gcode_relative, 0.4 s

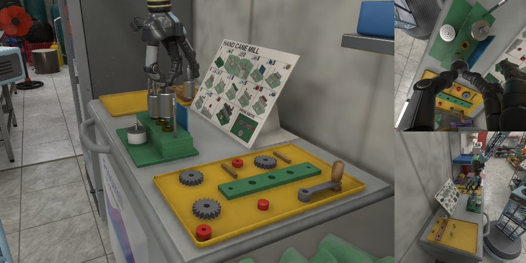R 311 -457 1072, 7 -2 -100, 94 -32 8, 5, tips 0 -16 175, 30 95 176, 0 12 178, -30 95 176. Base. Camera -492 -784 1286, 88 26 -39, 29 -96 0

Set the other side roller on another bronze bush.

G91 G1 X1.0 Y1.5 Z-7.9 A0.0 B0.0 C0.0 S0.0
